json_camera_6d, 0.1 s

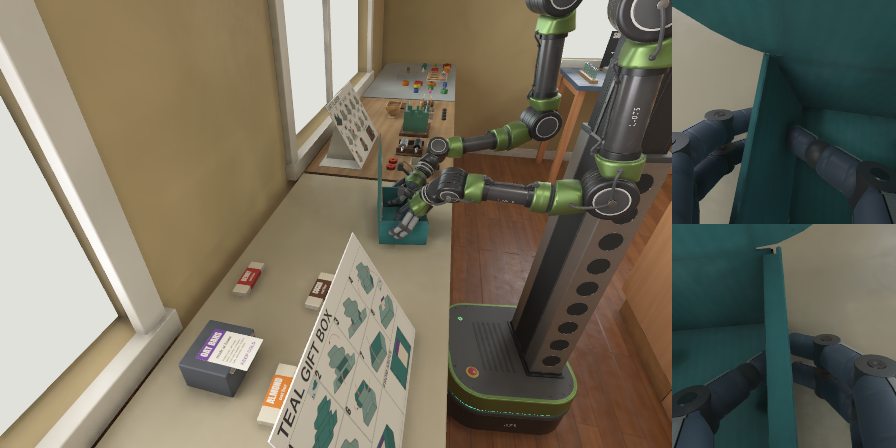R 196 -84 1311, -67 58 47, 7 -58 81, 3, tips 0 -11 144, 12 10 145, -12 9 145. L 178 16 1130, -60 69 40, 0 -50 87, 14, tips 0 8 143, 12 -23 145, -12 -23 145. Base. Camera 1554, -3 -82 -57
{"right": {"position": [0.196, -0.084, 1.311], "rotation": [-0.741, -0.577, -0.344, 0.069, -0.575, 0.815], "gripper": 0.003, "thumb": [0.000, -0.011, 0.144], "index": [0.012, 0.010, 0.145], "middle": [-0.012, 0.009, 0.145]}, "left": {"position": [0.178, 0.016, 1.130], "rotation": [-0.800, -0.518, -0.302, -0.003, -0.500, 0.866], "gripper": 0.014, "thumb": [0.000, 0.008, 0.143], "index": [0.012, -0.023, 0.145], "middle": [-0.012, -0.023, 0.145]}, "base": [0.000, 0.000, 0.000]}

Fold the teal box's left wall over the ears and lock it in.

{"right": {"position": [0.197, -0.078, 1.315], "rotation": [-0.717, -0.594, -0.366, 0.059, -0.574, 0.817], "gripper": 0.000, "thumb": [0.000, 0.019, 0.125], "index": [0.012, -0.013, 0.133], "middle": [-0.012, -0.011, 0.134]}, "left": {"position": [0.179, 0.025, 1.130], "rotation": [-0.801, -0.518, -0.300, 0.005, -0.508, 0.861], "gripper": 0.000, "thumb": [0.000, -0.014, 0.129], "index": [0.012, -0.007, 0.140], "middle": [-0.012, -0.005, 0.139]}, "base": [0.000, 0.000, 0.000]}
